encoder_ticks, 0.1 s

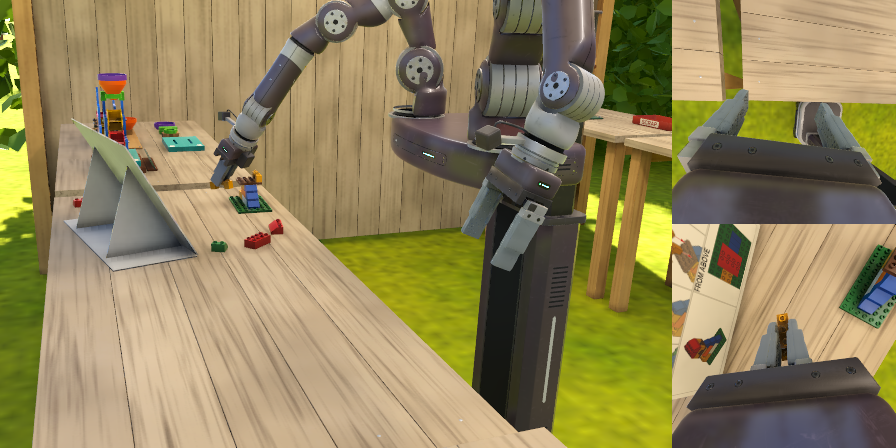R joints 24 13 85 48 99 -15 103, 478 -433 129, 36 -44 -82, -77 -63 0, 14. L joints 71 27 9 114 41 37 70, 262 496 244, 37 -13 -92, -10 -99 10, 94. Torso joints 759. Base. Camera 753 1294 543, -31 -91 -29, -95 31 3
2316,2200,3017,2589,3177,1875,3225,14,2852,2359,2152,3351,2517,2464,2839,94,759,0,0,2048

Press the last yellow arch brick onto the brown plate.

2346,2212,3012,2570,3181,1837,3258,0,2851,2358,2152,3351,2516,2465,2841,94,758,0,0,2048
